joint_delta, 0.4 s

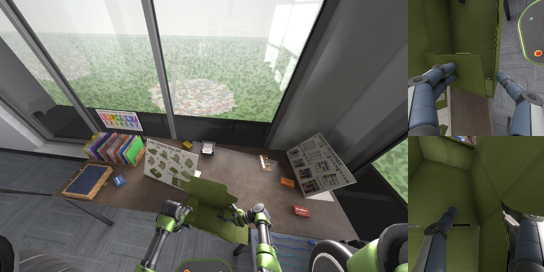R joints 20 -5 71 47 -98 -40, 420 -127 37, 53 75 -39, 83 -38 41, 61, tips 0 -46 154, 12 40 145, -12 24 147. L joints -18 -18 110 5 -103 -10, 365 93 84, 40 -32 -86, -79 35 -50, 73, tips 0 46 146, 12 -44 146, -12 -44 147. Torso joints 763. Base. Camera 111 0 974, 73 -2 -68, -2 -100 0

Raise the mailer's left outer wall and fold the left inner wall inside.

R494496502488526494502t500495499i500500500m500495499 L448564404414454435499t500499500i500500500m500501500 T499 B500500500
